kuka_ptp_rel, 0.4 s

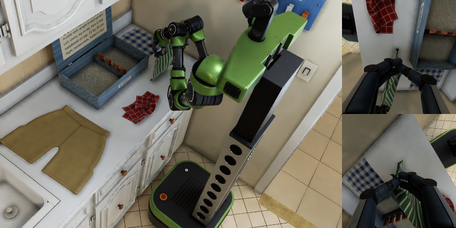R joints 1 11 135 156 102 14, 491 -288 221, 9 -12 -99, -86 50 -14, 0, tips 0 -6 142, 12 7 144, -12 7 144. L joints -43 30 108 -31 -99 -151, 526 -101 234, 10 0 -99, 99 3 10, 0, tips 0 3 141, 12 -2 143, -12 -5 144. Torso joints 666. Base. Camera -259 1169 1539, 28 -58 -77, -79 -59 15

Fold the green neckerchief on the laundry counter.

R: PTP_REL {A1 -0.39, A2 -4.64, A3 1.65, A4 0.01, A5 -2.14, A6 1.31}
L: PTP_REL {A1 -1.03, A2 -3.76, A3 2.47, A4 0.23, A5 0.59, A6 0.68}
